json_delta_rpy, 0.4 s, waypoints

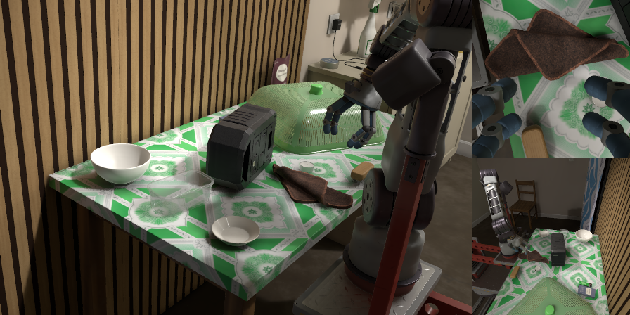R 535 -167 898, 18 31 -93, 97 -20 12, 58, tips 18 -37 147, 18 37 146, -18 37 146, -18 -37 147. Base. Camera 41 1013 1413, 51 -74 -43, -80 -60 8

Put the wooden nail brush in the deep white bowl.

{"arm": {"position": {"x": -30.7, "y": -91.8, "z": -64.0}, "rotation": {"roll": 19.3, "pitch": 2.8, "yaw": 14.7}, "thumb": {"thumb_x": 0.0, "thumb_y": -0.8, "thumb_z": 0.2}, "index": {"index_x": 0.0, "index_y": -0.2, "index_z": 0.6}, "middle": {"middle_x": 0.0, "middle_y": -0.2, "middle_z": 0.6}, "ring": {"ring_x": 0.0, "ring_y": -0.3, "ring_z": 0.0}}, "base": {"forward": 0.0, "left": -0.1, "turn_left": 0.0}}
